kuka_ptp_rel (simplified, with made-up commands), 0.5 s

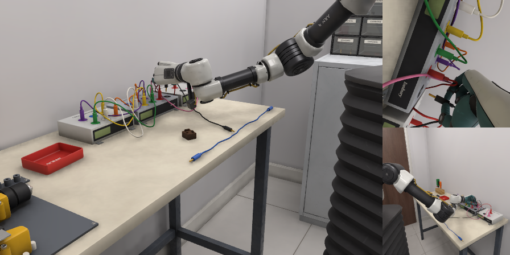R joints -1 46 73 -36 -62 22, 348 -728 101, -39 -87 -29, 91 -42 4, 1, tips 17 35 107, 18 55 109, 7 46 62, -10 43 56, -22 42 51. Torso joints 362. Base. Camera 871 495 390, -43 -84 -33, -89 46 -1

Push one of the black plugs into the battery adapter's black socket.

PTP_REL {A1 13.41, A2 -5.99, A3 -10.31, A4 -2.46, A5 -9.29, A6 -2.29}
GRIP(0.0)
